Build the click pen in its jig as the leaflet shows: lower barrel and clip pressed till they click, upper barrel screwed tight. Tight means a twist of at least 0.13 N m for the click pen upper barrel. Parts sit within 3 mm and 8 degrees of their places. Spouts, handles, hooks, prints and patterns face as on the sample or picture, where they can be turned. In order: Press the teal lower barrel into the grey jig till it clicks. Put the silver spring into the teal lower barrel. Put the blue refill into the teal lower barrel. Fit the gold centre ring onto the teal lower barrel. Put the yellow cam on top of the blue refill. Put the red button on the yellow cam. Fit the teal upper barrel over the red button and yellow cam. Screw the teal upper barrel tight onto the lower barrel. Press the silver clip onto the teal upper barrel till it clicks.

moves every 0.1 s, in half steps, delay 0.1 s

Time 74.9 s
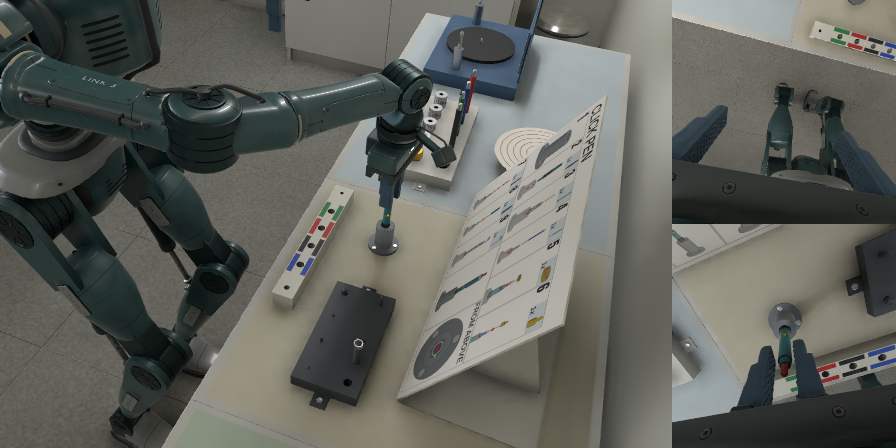C545 R528672437500600500458500409020e465608399 L486616490501600499464500407110e495578563

R501500498501392498500
R500500500500420500500
R500500500500452500480
R499500502500478500500
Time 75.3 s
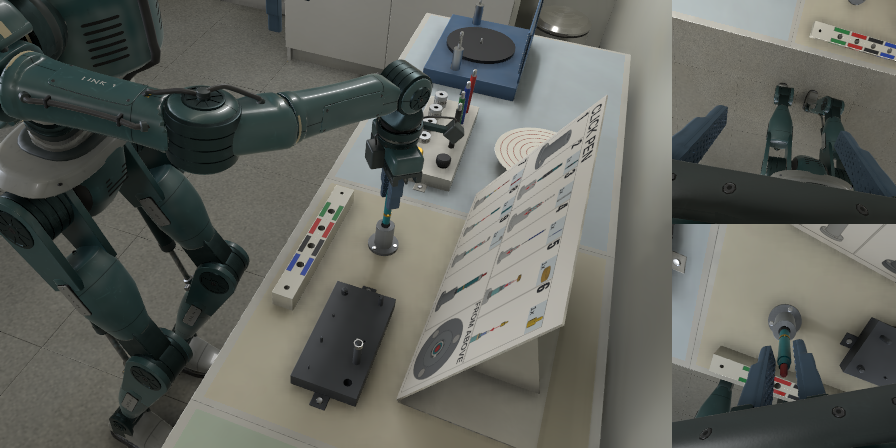C545 R528672437500600500529500404020e465608398 L486616490501600499464500407110e495578563

R500500500500504500500
R500500500500548500500
R500500500499590502500
R500500500499612502500
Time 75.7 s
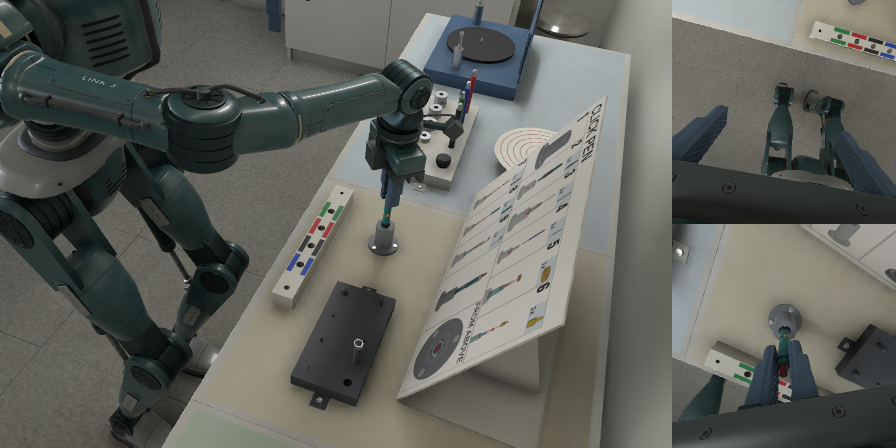C545 R528672437500600500533500405012e465608398 L486616490501600499464500407110e495578563

R500500500501616503500
R500500500502616501500
R499500502502616501500
R499500502501616503500
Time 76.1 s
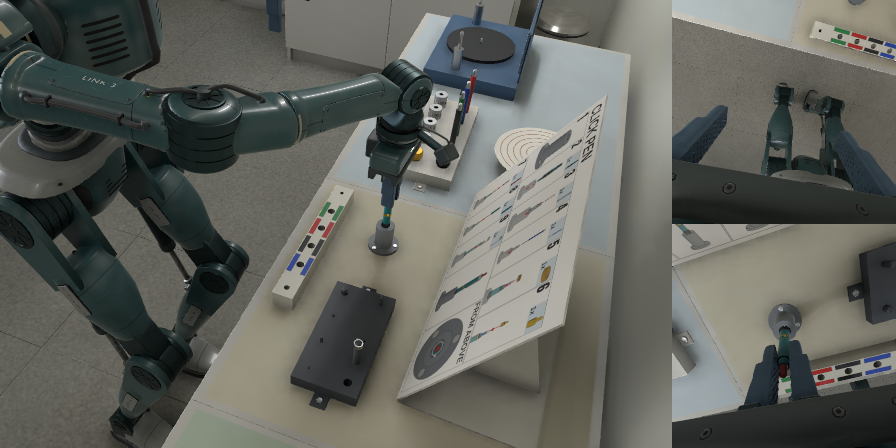C545 R528672437500600500447500415012e465608398 L486616490501600499464500407110e495578563

R499500502501616503500
R499500502502616501500
R499500502502616501500
R501500503502616501500
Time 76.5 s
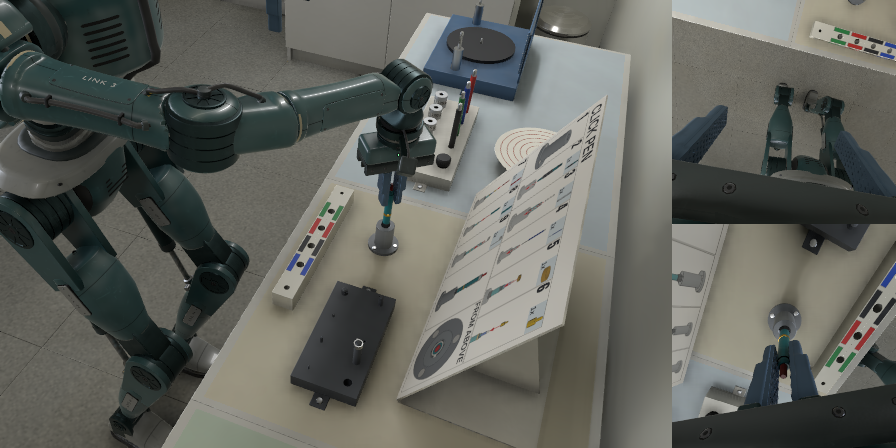C545 R528672437500600499402500482012e465608399 L486616490501600499464500407110e495578563

R501500503502616501500
R501500503502614501500
R502500501502616501500
R502500501502616501500
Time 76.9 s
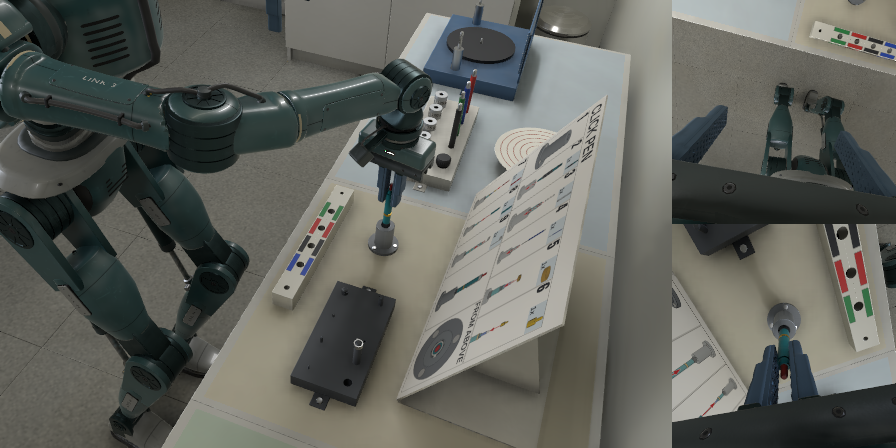C545 R528672437500600499421500561012e465608399 L486616490501600499464500407110e495578563

R500500500502616501500
R500500500502616501500
R500500500502616501500
R502500501502616501500
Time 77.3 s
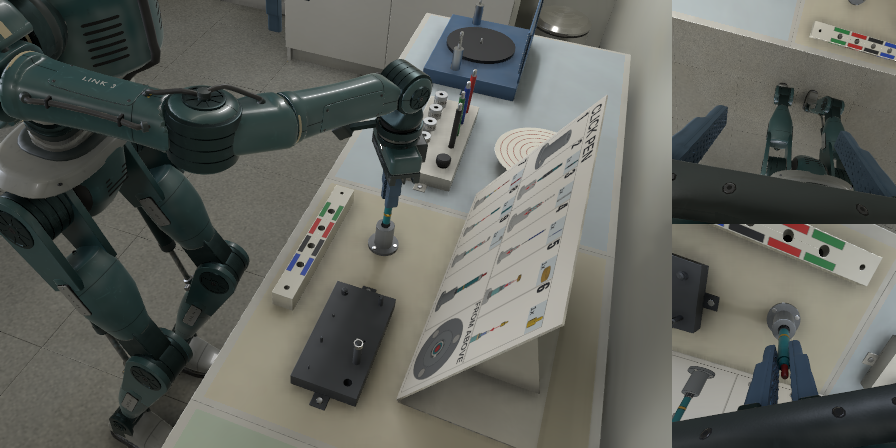C545 R528672437500600500482500598012e465608399 L486616490501600499464500407110e495578563

R502500501502616501500
R501500503502616501500
R501500503502616501500
R499500502502616501500
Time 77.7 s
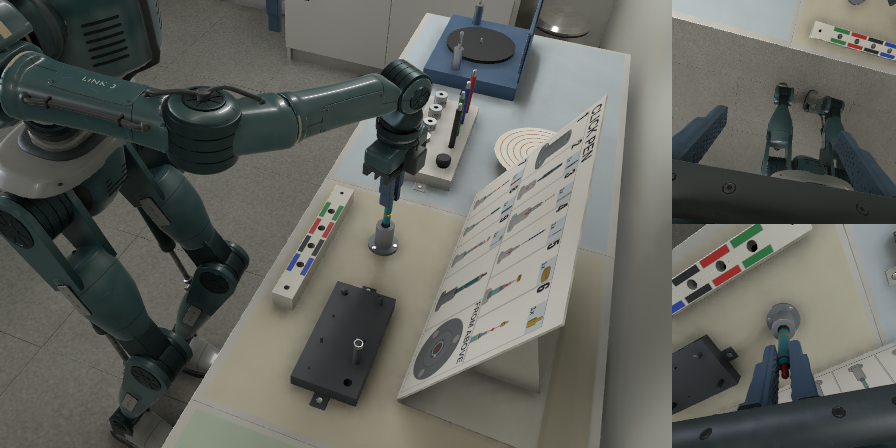C545 R528672437500600499560500580012e465608399 L486616490501600499464500407110e495578563

R500500500502616501500
R502500501502616501500
R502500501502616501500
R502500501502616501500
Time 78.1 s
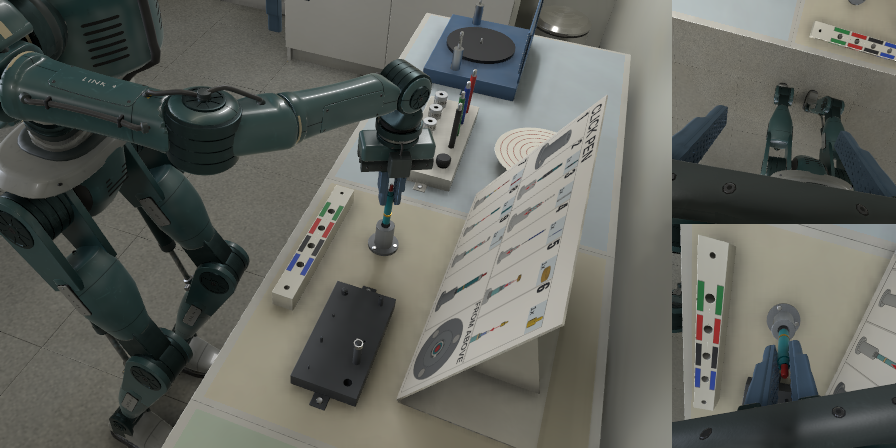C545 R528672437500600499600500498012e465608399 L486616490501600499464500407110e495578563

R500500500502608501500
R500500500502570501500
hold
hold
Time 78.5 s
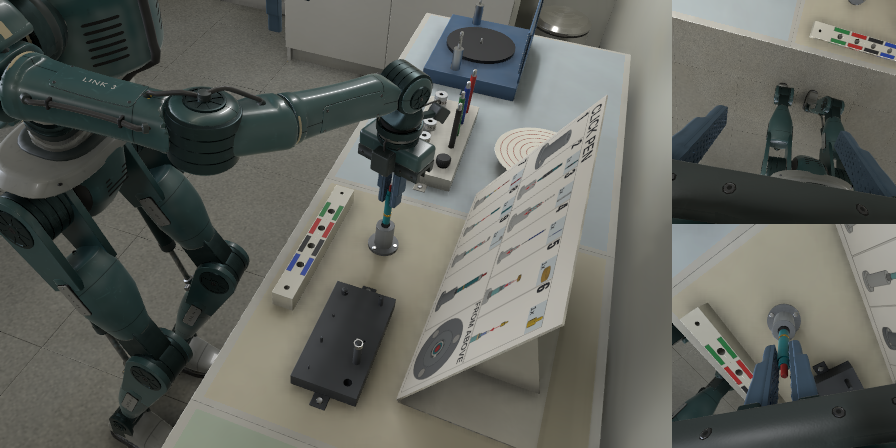C545 R528672437500600499577500436012e465609399 L486616490501600499464500407110e495578563

hold
R500500500501498498510
R500500500501488498508
R500500500500450500500
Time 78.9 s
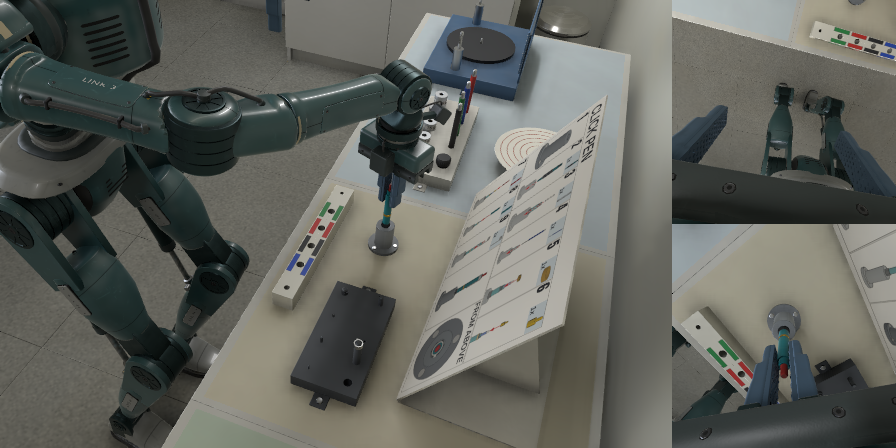C545 R528672437500600500574500433012e465609398 L486616490501600499464500407110e495578563

R502500501500412500500
R502500501501392498500
R500500500501388498500
R498500499501388498500
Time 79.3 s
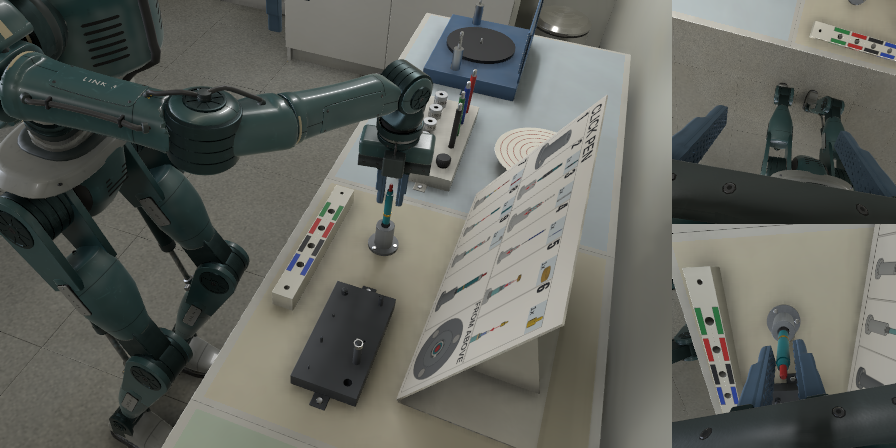C545 R528672437500600500599500489020e465608399 L486616490501600499464500407110e495578563

R500500500499388497500
R500500500499388497500
R500500500499388497500
R500500500500388500500
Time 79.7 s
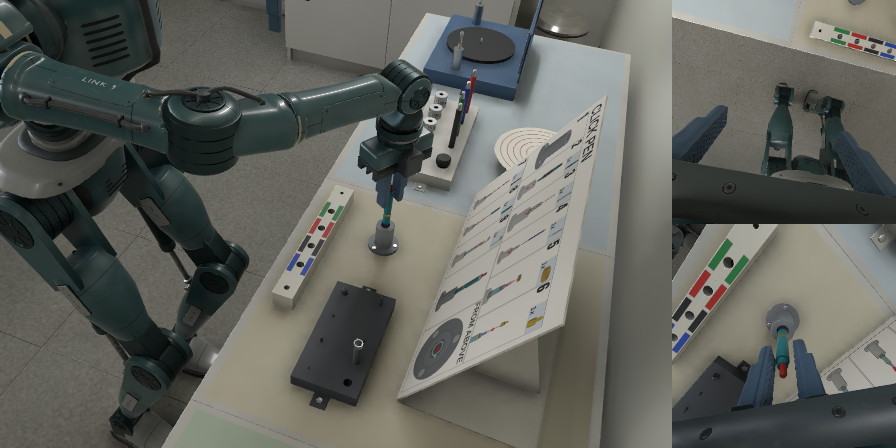C545 R528672437500600500576500565020e465608398 L486616490501600499464500407110e495578563

R500500500500388500500
R500500500499386497500
R500500500499386497500
R500500500501388498500
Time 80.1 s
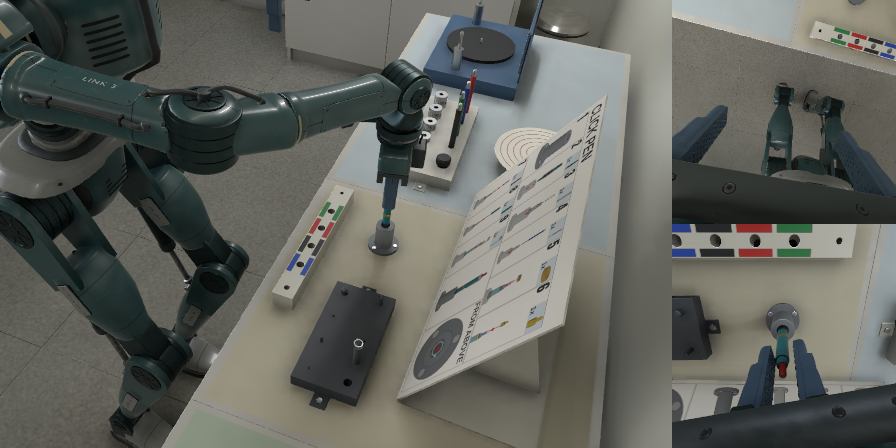C545 R528672437500600500505500600020e465608399 L486616490501600499464500407110e495578563

R500500500501388498500
R500500500501388498500
R500500500499388497500
R500500500499388497500
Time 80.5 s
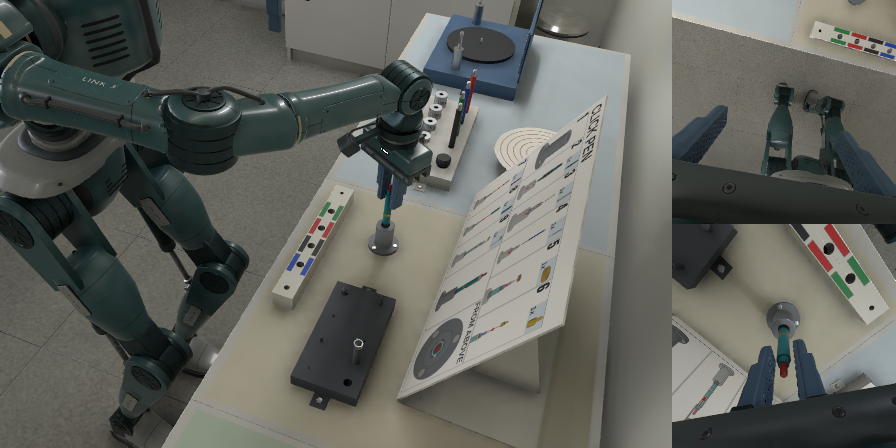C545 R528672437500600500432500573020e465608398 L486616490501600499464500407110e495578563

R500500500498388499500
R500500500498388499500
R500500500501392498500
R500500500501418498500
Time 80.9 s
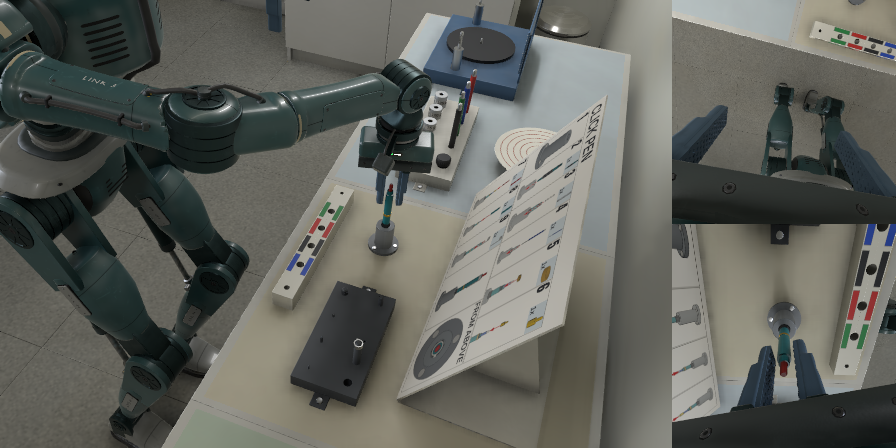C545 R528672437500600500401500511020e465608399 L486616490501600499464500407110e495578563

R500500500500452500480
R500500500500480500500
R500500500500504500500
R500500500500548500500
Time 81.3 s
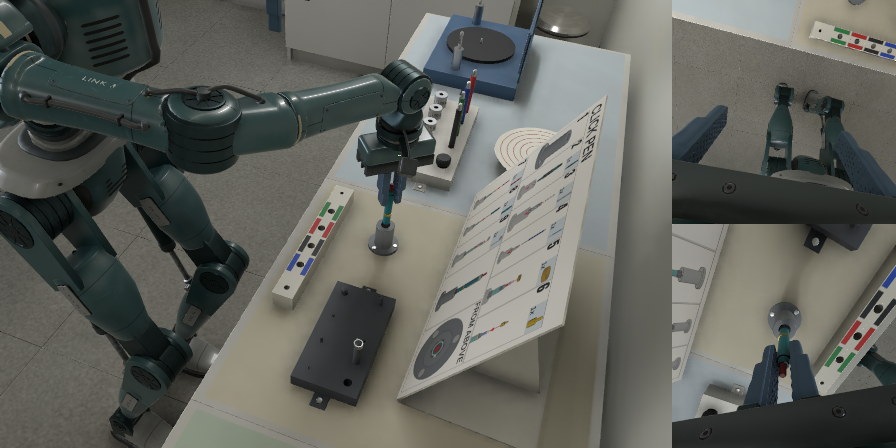C545 R528672437500600500404500471012e465608398 L486616490501600499464500407110e495578563

R500500500499590502500
R500500500501612503500
R500500500501616503500
R500500500502616501500
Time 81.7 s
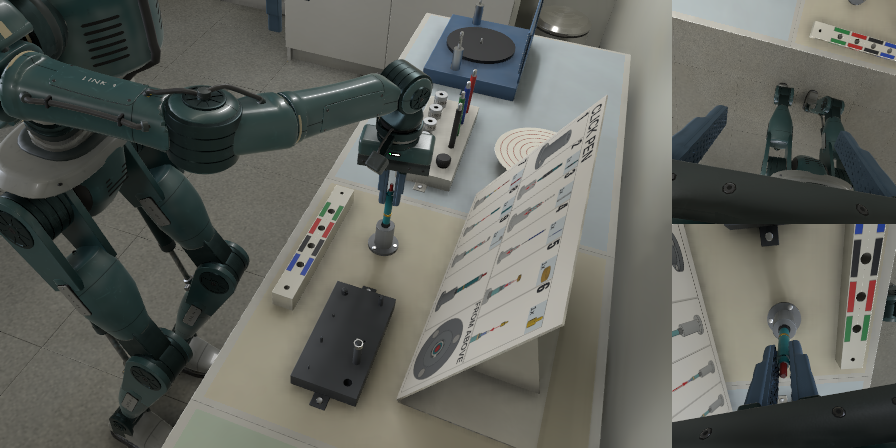C545 R528672437500600500403500523012e465608399 L486616490501600499464500407110e495578563

R500500500499616502500
R500500500501616503500
R499500502501618503500
R499500502502616501500
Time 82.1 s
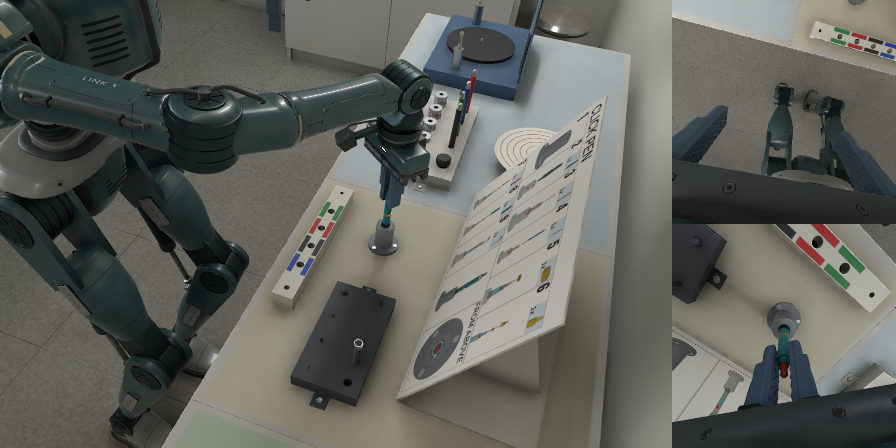C545 R528672437500600500452500588012e465608399 L486616490501600499464500407110e495578563

R499500502502616501500
R500500500502616501500
R500500500501618503500
R499500502501618503500
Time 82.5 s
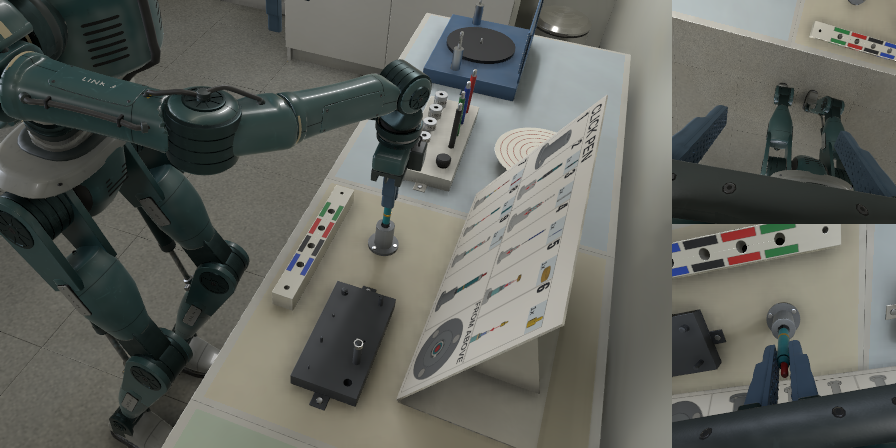C545 R528672437500600499542500591012e465608398 L486616490501600499464500407110e495578563

R499500502502618501500
R500500500502616501500
R502500501502618501500
R502500501502618501500
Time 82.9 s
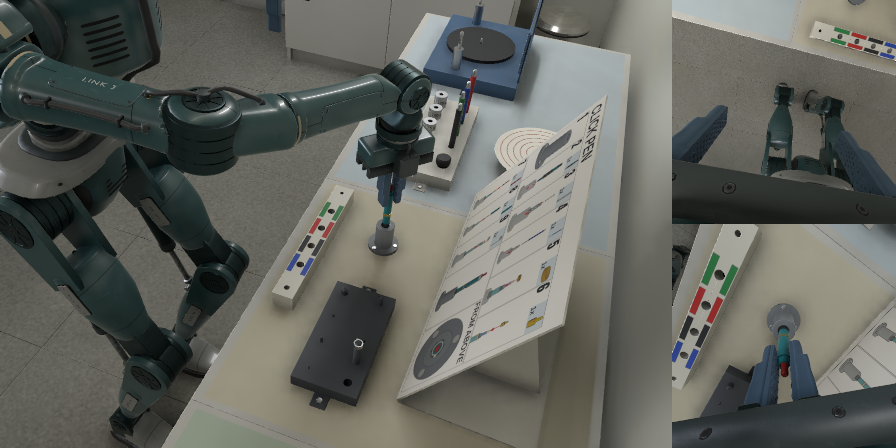C545 R528672437500600500595500530012e465608398 L486616490501600499464500407110e495578563

R502500501502618501500
R502500501502618501500
R502500501499610502500
R501500498499572502500
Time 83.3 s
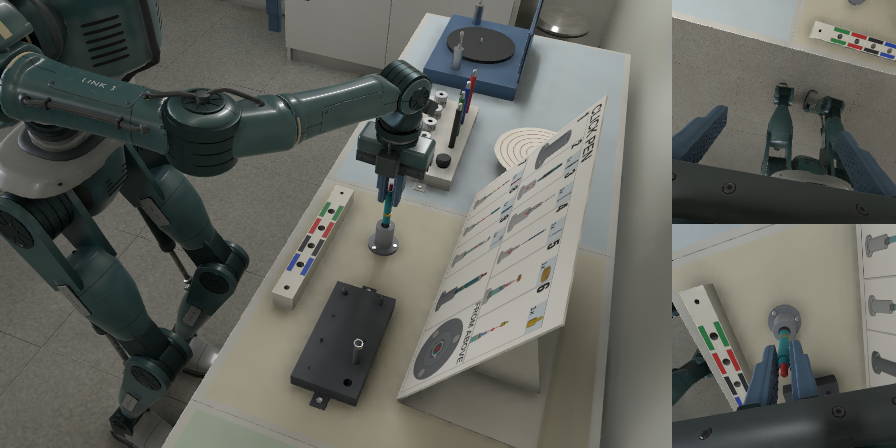C545 R528672437500600500586500449013e464609398 L486616490501600499464500407110e495578563

hold
hold
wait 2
R500500500500498500510
R500500500500488500508
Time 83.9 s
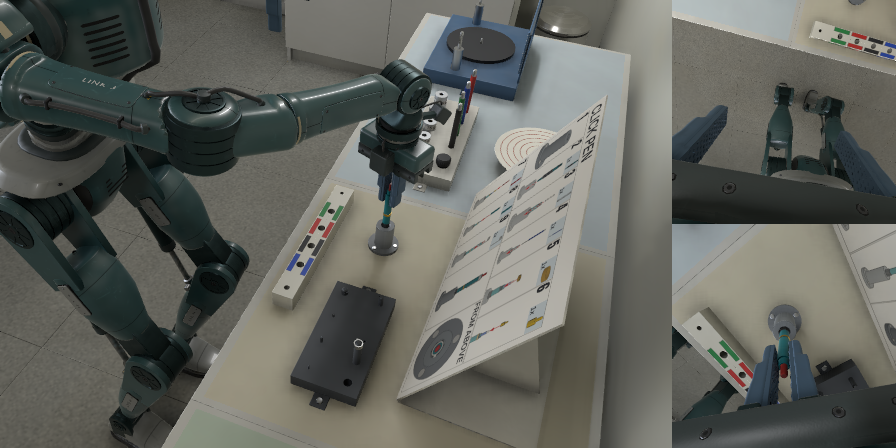C545 R528672437500600500574500432012e465609398 L486616490501600499464500407110e495578563

R500500500500454500500
R500500500500420500500
R500500500500402500500
R500500500501398498500
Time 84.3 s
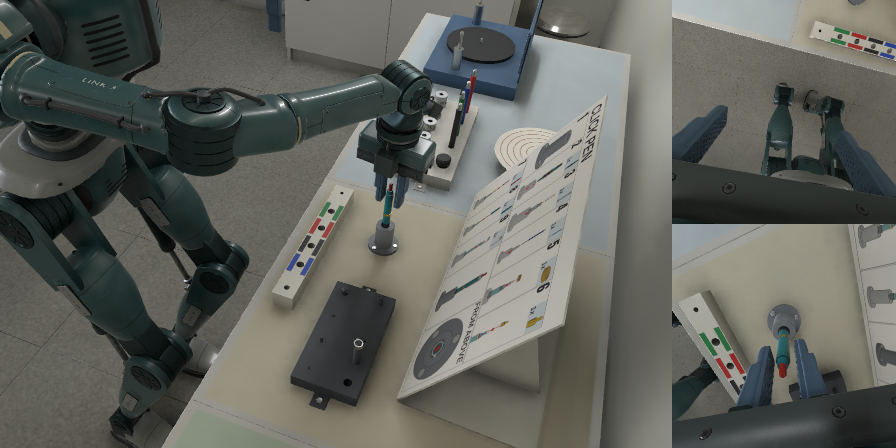C545 R528672437500600500591500458022e465609399 L486616490501600499464500407110e495578563

R500500500499398497500
R500500500499398497500
R500500500499396497500
R500500500501396498500
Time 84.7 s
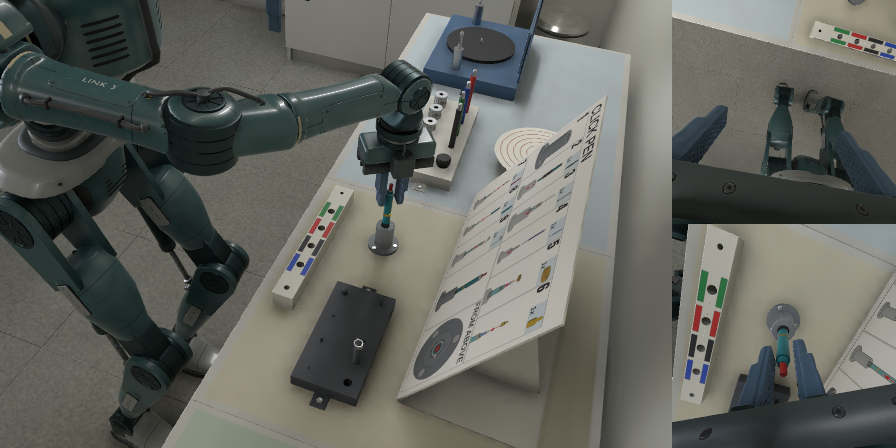C545 R528672437500600500596500529020e465608398 L486616490501600499464500407110e495578563

R500500500500398500500
R500500500500402500500
R499500502499424497500
R500500500499452497480
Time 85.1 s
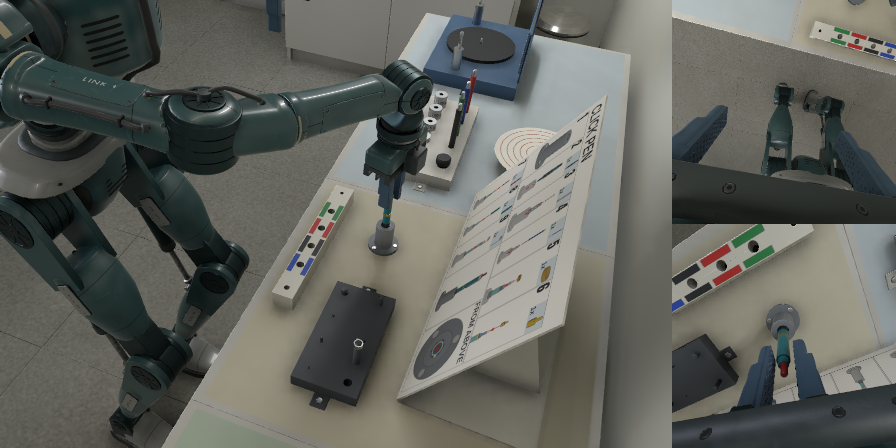C545 R528672437499600500552500586020e465608399 L486616490501600499464500407110e495578563

R500500500500480500500
R500500500500504500500
R500500500500546500500
R500500500501586503500
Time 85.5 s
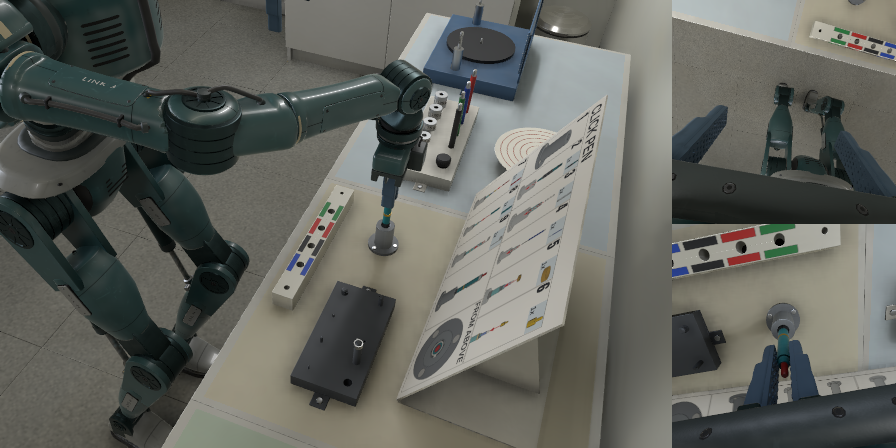C545 R528672437500600500533500595012e465608398 L486616490501600499464500407110e495578563

R500500500501608503500
R501500503502610501500
R502500501502612501500
R502500501502612501500
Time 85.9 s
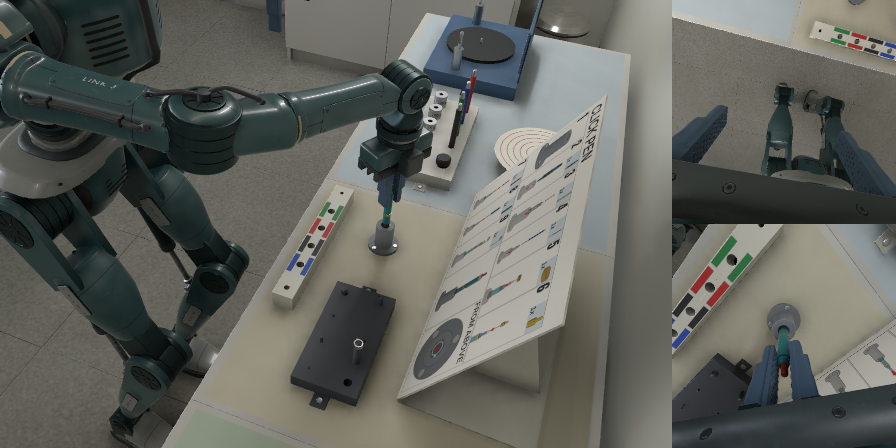C545 R528672437500600500586500552013e465608399 L486616490501600499464500407110e495578563

R501500503502612501500
R502500501500612500500
R502500501499612502500
R503500499499604502500
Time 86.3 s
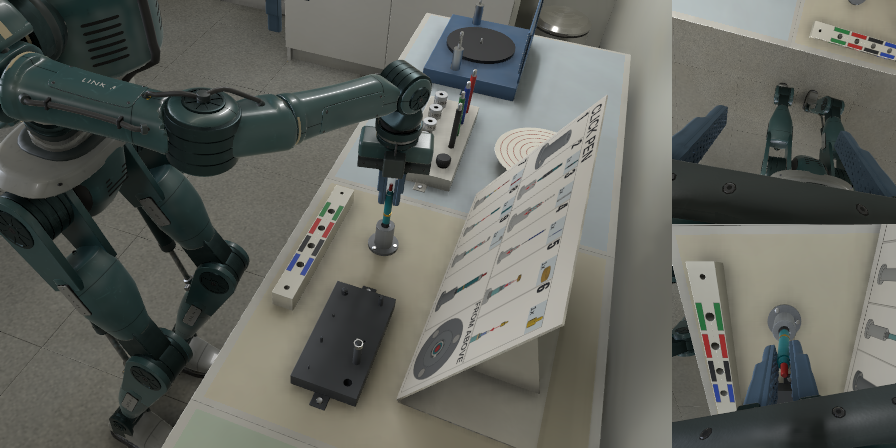C545 R528672437500600500597500475012e464609398 L486616490501600499464500407110e495578563

R501500498500568500500
R501500498
hold
hold
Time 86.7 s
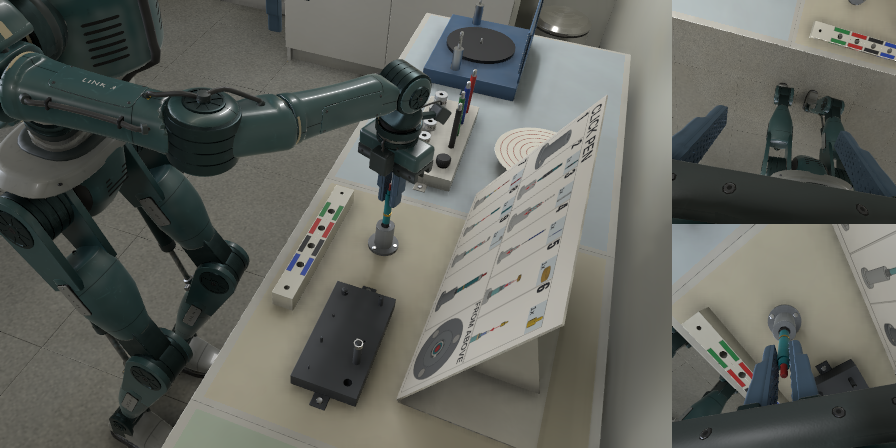C545 R528672437500600500574500432012e464609398 L486616490501600499464500407110e495578563

R500500500500474500500
R500500500500452500500
R501500498500458500500
R501500498500476500515
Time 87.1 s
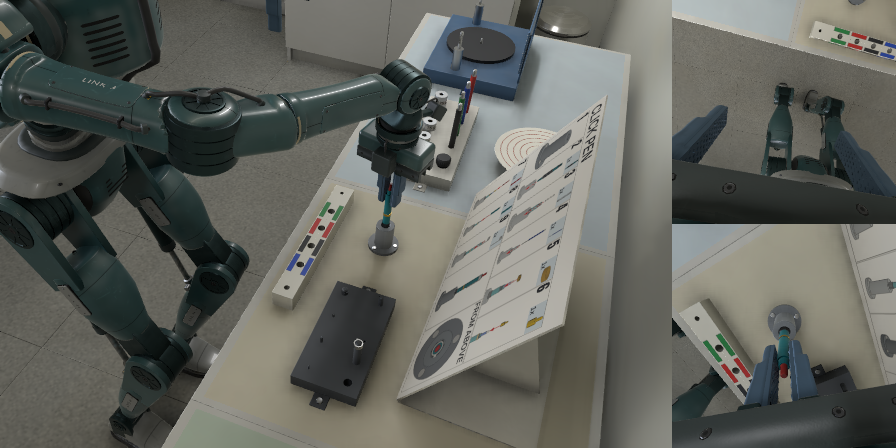C545 R528672437500600500584500445012e465609398 L486616490501600499464500407110e495578563

hold
hold
hold
R499498502
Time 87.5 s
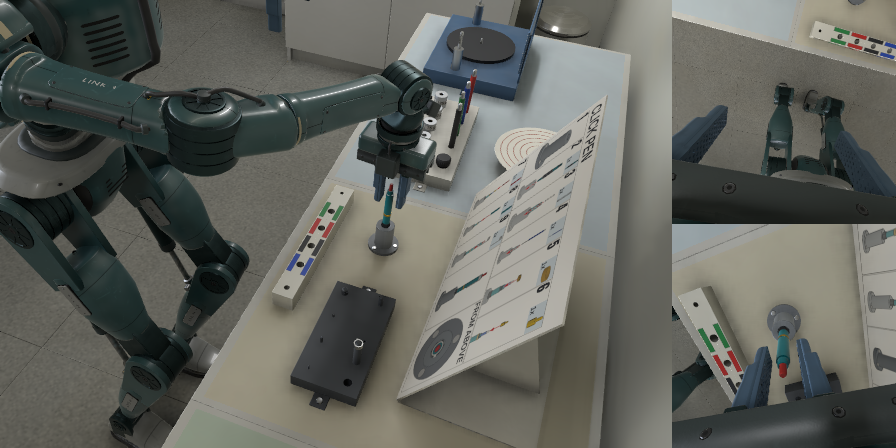C545 R528672437500600500589500455027e465609398 L486616490501600499464500407110e495578563

R499490502
R500480500
R500466500
R500454500
